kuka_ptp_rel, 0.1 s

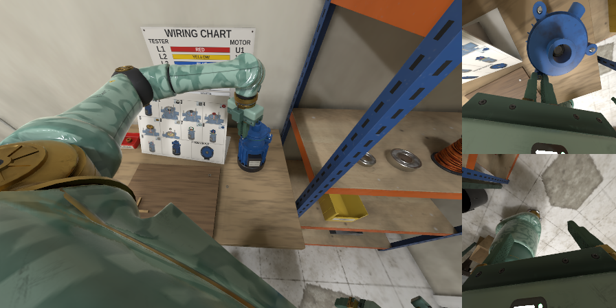R joints -10 43 -19 127 69 -114 81, 258 -288 -13, 0 -1 -100, -12 -99 1, 110. L joints 85 49 -79 101 122 -115 82, 484 257 212, 0 0 -100, -12 -99 0, 9. Torso joints 360. Base. Head 36 50. Camera 120 45 592, 52 38 -77, 59 -81 0

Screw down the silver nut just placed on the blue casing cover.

L: PTP_REL {A1 -1.30, A2 -0.23, A3 1.72, A4 -0.16, A5 -0.03, A6 -1.35, A7 -11.55}
L: GRIP(0.0)
